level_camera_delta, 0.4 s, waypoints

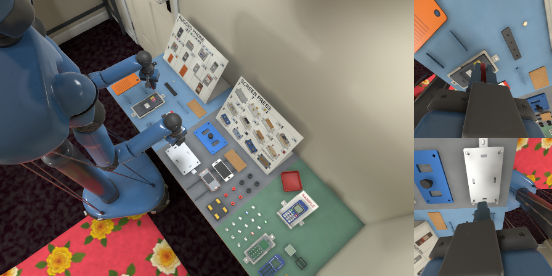R -140 1271 530, 0 100 -1, -68 0 -73, 0. L -297 1311 888, 1 100 0, 99 -1 -12, 14. Base. Camera 1407, 0 92 40, 100 0 0

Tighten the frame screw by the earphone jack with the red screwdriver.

R500500500500500500501 L502503499500554501487 B500500500
